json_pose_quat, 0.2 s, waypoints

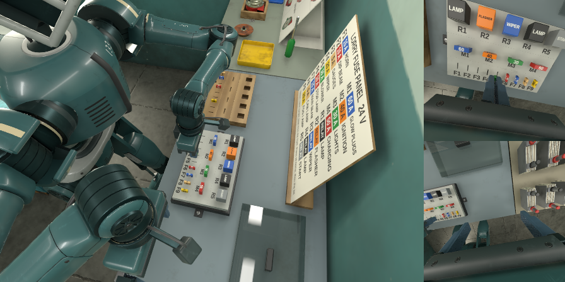R 342 -318 251, 0 0 -100, 0 -100 0, 110. L 327 -13 77, 0 0 -100, -2 -100 0, 4. Base. Camera 473 -401 726, -13 55 -82, 98 21 -2
{"right": {"position": [0.342, -0.318, 0.251], "rotation": [0.000, 1.000, 0.001, 0.002], "gripper": 0.110}, "left": {"position": [0.327, -0.013, 0.077], "rotation": [0.002, -1.000, 0.010, 0.001], "gripper": 0.004}, "base": [0.000, 0.000, 0.000]}

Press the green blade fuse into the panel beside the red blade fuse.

{"right": {"position": [0.342, -0.317, 0.250]}, "left": {"position": [0.326, -0.020, 0.063], "rotation": [-0.001, -1.000, 0.010, 0.000], "gripper": 0.000}}
